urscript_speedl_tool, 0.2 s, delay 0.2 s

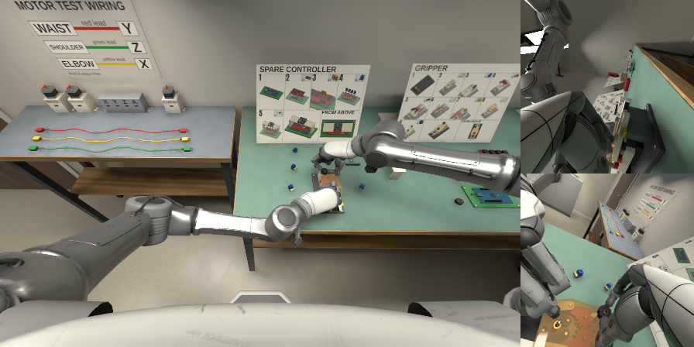R 228 614 441, -2 100 0, -89 -2 46, 8, tips 17 33 122, 19 68 123, 7 47 72, -11 45 64. L 223 615 357, 32 59 74, -88 47 0, 0, tips 23 -48 87, 18 -54 135, 7 -47 80, -11 -43 71. Base. Head 0 55. Camera 1531, 0 82 57, 100 0 0

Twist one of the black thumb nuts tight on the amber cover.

speedl(in_tool([-0.001, 0.001, -0.002, -0.02, -0.01, 0.13]), a=5) # right
rq_move(255) # right
set_thumb([0.000, 0.000, 0.000]) # right
set_index([0.000, 0.000, 0.000]) # right
set_middle([0.000, 0.000, 0.000]) # right
set_ring([0.000, 0.000, 0.000]) # right
speedl(in_tool([0.000, 0.000, 0.000, 0.00, 0.00, 0.00]), a=5) # left
rq_move(255) # left
set_thumb([0.000, 0.000, 0.000]) # left
set_index([0.000, 0.000, 0.000]) # left
set_middle([0.000, 0.000, 0.000]) # left
set_ring([0.000, 0.000, 0.000]) # left
set_base([0.000, 0.000, 0.00])
set_head([0.00, 0.00])
